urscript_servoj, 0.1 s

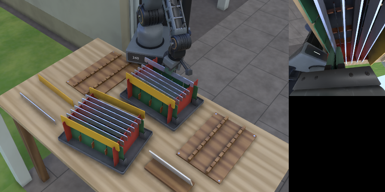R joints -34 14 122 -9 57 -25, 350 165 982, -11 -23 -97, 90 -43 0, 3. Torso joints 523. Base. Camera 1472 341 1952, -68 -18 -71, -26 97 0
servoj([-0.5917, 0.2518, 2.1224, -0.1575, 0.9921, -0.4314])
rq_move(248)
set_torso([0.523])
set_base([0.000, 0.000, 0.0000])

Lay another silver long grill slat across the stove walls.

servoj([-0.5897, 0.2666, 2.1301, -0.1567, 0.9752, -0.4316])
rq_move(254)
set_base([0.000, 0.000, -0.0003])
